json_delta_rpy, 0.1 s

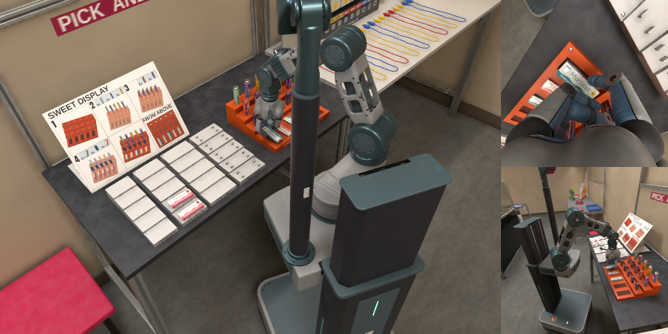R 468 55 904, 11 0 -99, 90 43 10, 0, tips 0 23 127, 21 0 159, 0 -18 94, -23 0 160. Base. Camera -615 425 1875, 68 -18 -71, -31 -95 -6

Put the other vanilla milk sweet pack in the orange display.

{"arm": {"position": {"x": -0.6, "y": -0.2, "z": -1.5}, "rotation": {"roll": 0.1, "pitch": -0.4, "yaw": 0.1}}}
